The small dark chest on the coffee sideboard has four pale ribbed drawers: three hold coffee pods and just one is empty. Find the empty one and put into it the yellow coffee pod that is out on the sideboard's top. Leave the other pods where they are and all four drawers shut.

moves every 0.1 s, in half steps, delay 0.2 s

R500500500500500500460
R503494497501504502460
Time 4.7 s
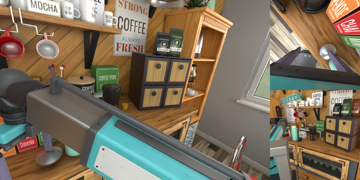C519 R426599324500600500512500599128e449535316

R509484494502508508460
R518470489504516514500
R527458486505524517460
R534448489505528519468
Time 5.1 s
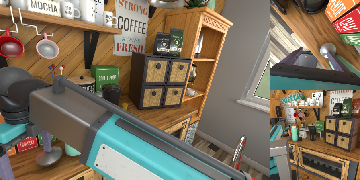C519 R428596323496600501517500599102e452534315

R540442493506530521500
R543436499505532519500
R547434506505534517500
R549432513505534517500
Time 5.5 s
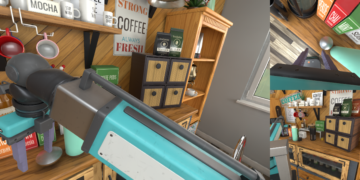C519 R435585320482598508537500593060e468527309

R551428521505534517500
R552424531505534517500
R551422542507534517500
R548424555509528516500
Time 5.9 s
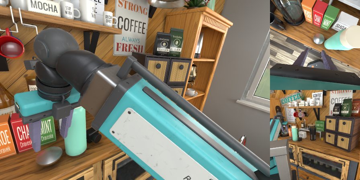C519 R446569324472595517560503580060e484517305

R546424568508522514500
R548430576506514513500
R551438581505508511500
R557454586506506509500
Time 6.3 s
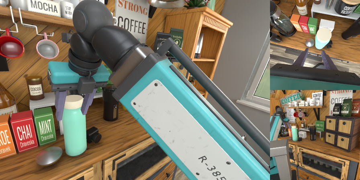C519 R457553336465590528573508567060e498507308

R561470587505506505500
R566490588502506499500
R568504589501508498500
R570516589501510496500
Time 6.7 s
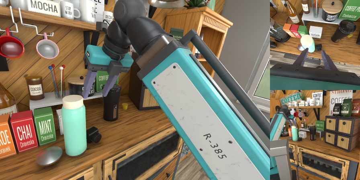C519 R470544355462587532576510565060e510500320

R571524586498510494500
R573528584498510494500
R575530583500510494500
R576530581501512496500
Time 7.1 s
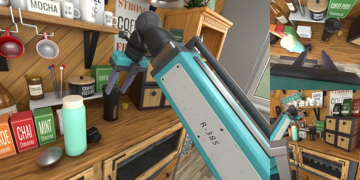C519 R485548373466588533580509560060e521502334

R576530581501512496500
R576530581501510496500
R574532581501510496500
R574530581501512496500
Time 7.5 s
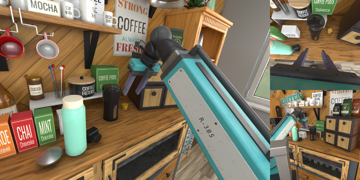C519 R502554391471589535584507553060e531506348

R576530581501512496500
R576532581501510496500
R576532581501510496500
R574530579500512494500
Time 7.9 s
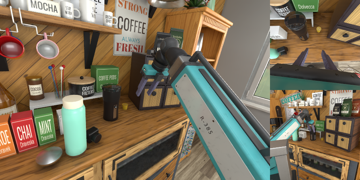C519 R519561408476590536588505547060e542511361

R574530579501512496500
R574530579501510496500
R573530577501510496500
R564526567501510496500
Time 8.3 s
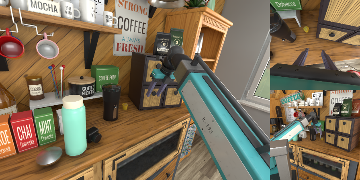C519 R535568425481591538592503540060e552515376

R550520553501508498500
R533514537501504498500
R521508523501504498500
R509502512
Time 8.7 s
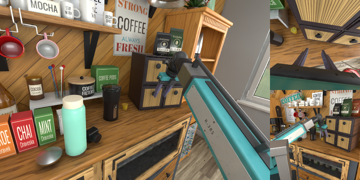C519 R548573439485591539594501534060e561519388

R503500503
hold
hold
R498500501
R491504513
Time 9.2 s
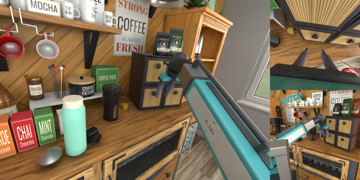C519 R550574441486591540594500533060e562520391

R483510529
R476514548502498501500
R475516559
R477514554
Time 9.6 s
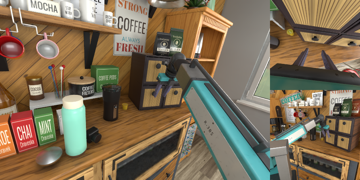C519 R547575445486591540594500533060e561521393

R482510542502500501500
R488506526
R494504514
R498502507
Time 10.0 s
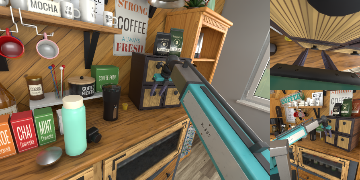C519 R543578456485590541594500534060e557523403

hold
R500500500
hold
R500500500500500500466
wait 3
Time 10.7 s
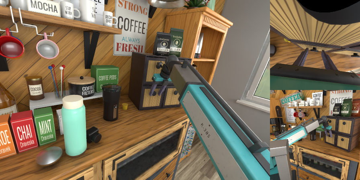C519 R543578457485590541594500534060e557524405

hold
hold
R508500500
R513500486
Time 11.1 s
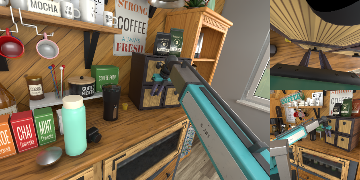C519 R542578457484590541594501534035e557524405

R522500465
R531500438
R537500422
R539500415
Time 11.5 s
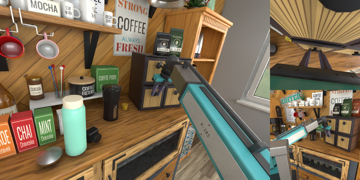C519 R543578454484590541594501534035e558524401

R539500417
R534500428
R528500445
R521500463
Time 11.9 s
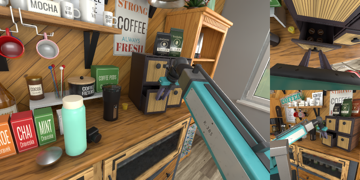C519 R549578437484589542594501534035e563525385

R516500477
R511500489
hold
hold
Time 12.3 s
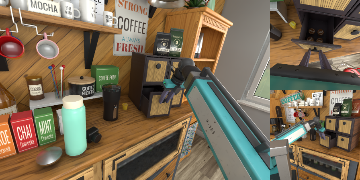C519 R552578429484589542594501534035e566526377

R507500502499500498525
R504500507
R503500512
R499500519
R489500528
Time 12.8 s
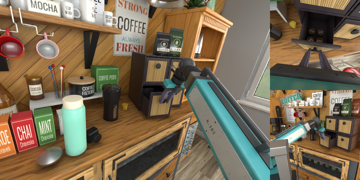C519 R552578428484590541594501534035e566526377

R482500542
R475500567
R469500583
R466500586
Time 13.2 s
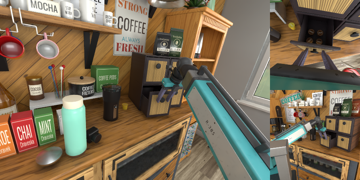C519 R551578434485590541594500534060e564525382

R467500584
R473500568
R480498549
R488498530
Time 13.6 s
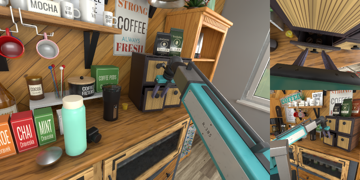C519 R545579451485590541594500534060e559524399

R491500521
R492502517
R494500516
R495500512
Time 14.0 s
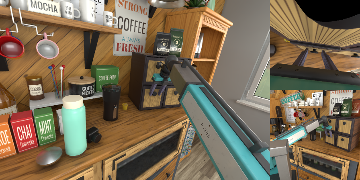C519 R542578458485590541594500534060e556524406

hold
R501502496
R509502479502498501500
R526502466
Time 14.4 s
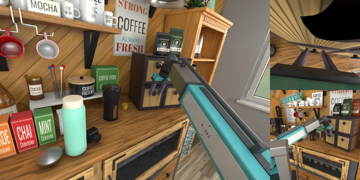C519 R542578459485590540594500534060e556524407

R542498466500498500500
R562500485
R578500506502502499500
R593500522
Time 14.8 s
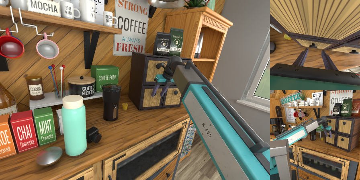C519 R547578453484590541594500535060e561524401

R598500531502502501500
R600500539
R598500541500504500500
R587500545
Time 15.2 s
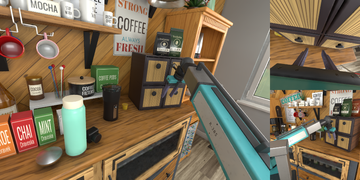C519 R566579456484589542594500535060e577525403

R571500547502502499500
R544500546
R520500542502500499500
R503500532502498499500
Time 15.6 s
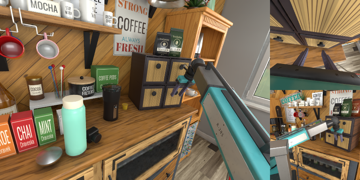C519 R585579466484589543594501533060e593524412

R495500520
R496500509
hold
hold
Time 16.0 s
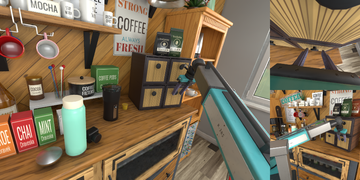C519 R587579473484589544594500534060e595524419

hold
R498498501500500500466
hold
hold
R499500498
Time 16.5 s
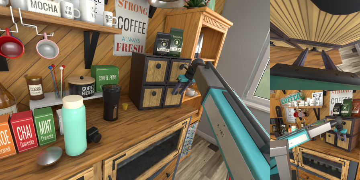C519 R587579473484589544594500534060e595524419

hold
hold
R510500491
R516500475
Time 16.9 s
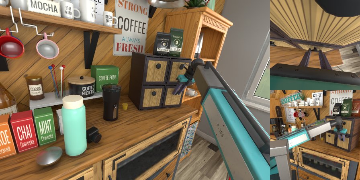C519 R586579473484589544594500534035e595524419

R526500449
R534500426
R537500415
R540500410
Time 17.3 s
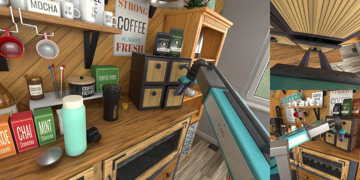C519 R589579467483588544594500534035e596525414

R536500418
R530500434
R524500452
R518500468
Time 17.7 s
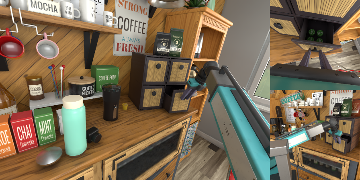C519 R595579450483588545594500534035e601526397

R513500480
hold
hold
hold
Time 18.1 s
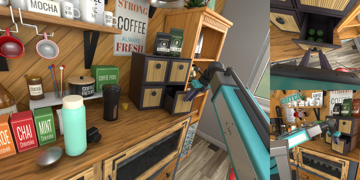C519 R597579445483588544594500534035e603526391

R506500500498500499525
R504500505
R503500510
R499500519
R488500532
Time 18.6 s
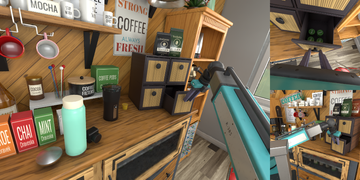C519 R597578445484589544594500534041e603526392

R478498549
R471500574
R467500590
R465500591
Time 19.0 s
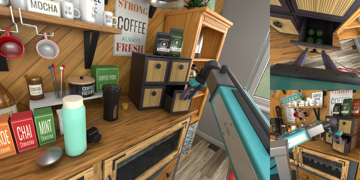C519 R595579453484589543594500534060e602525398

R467500584
R474500565
R482500546
R489500528
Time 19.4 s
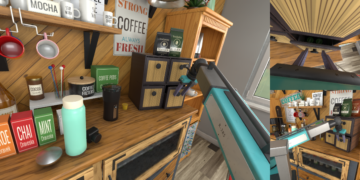C519 R588579470484589542594500534060e597524415

R491500521
R491500519
R492500517
R493496512
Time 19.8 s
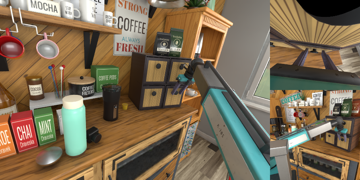C519 R587579475484589543594500534060e595524421

R494492508
R499474496
R504452484
R508428477
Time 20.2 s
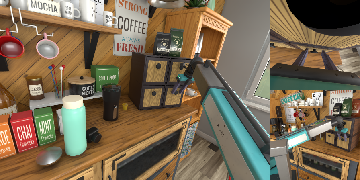C519 R587577475484589542594500534060e595523422

R507408479
R504396491
R499392498
R499390502
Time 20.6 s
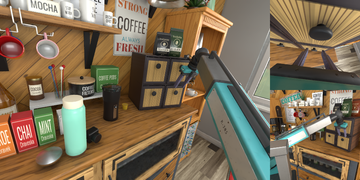C519 R588560471484589543594500534060e596511418

R498396507
R496416509
R494438510
R496458507
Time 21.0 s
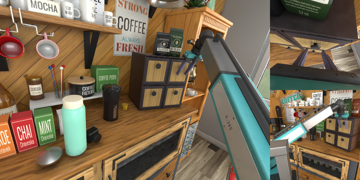C519 R588538472484589543594500534060e596490420

R498476507
R497490503
hold
hold
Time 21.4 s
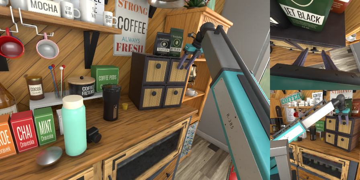C519 R587530473484589543594500534060e596481422

R500500500
R501500502500500500466
hold
hold
hold
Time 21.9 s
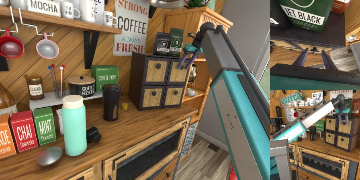C519 R587530473484589543594500534060e595481422

hold
hold
R506500498
R512500482
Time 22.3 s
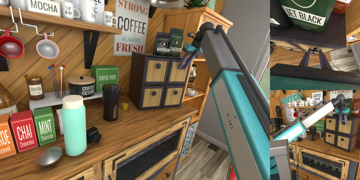C519 R586530473484589543594501535035e595481422

R519500462
R527500439
R533500425
R537500415
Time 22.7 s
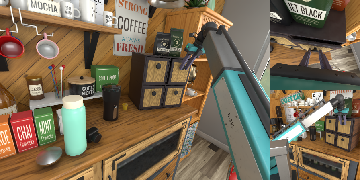C519 R588530468483589543594501535035e596481418

R537500415
R530500429
R525500446
R519500464
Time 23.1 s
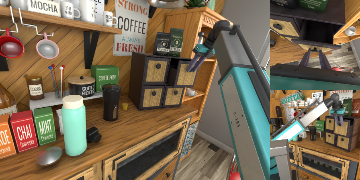C519 R594530451483588544594501535035e602482402

R513500478
R509500489
hold
hold
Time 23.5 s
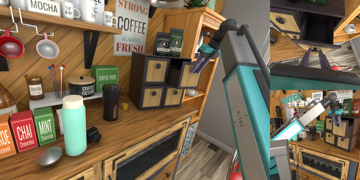C519 R597530445483588544594501535035e604482395

hold
R502500499500500500500
hold
hold
hold
R500500500
hold
hold
hold
R500500500500500500527
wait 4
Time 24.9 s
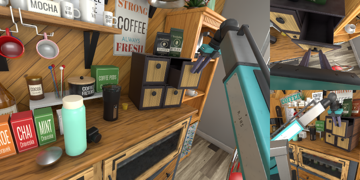C519 R597530444483588544594501535035e604482394

hold
R499504498
R503518487498506499500
R502532477495510497500
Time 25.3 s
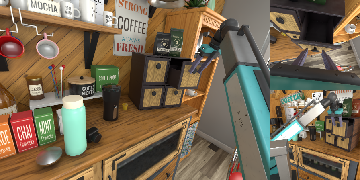C519 R597530444483588544594501535062e604482394

R485542469495510495500
R464546468495510495500
R436548470493510496500
R416546473493508496500
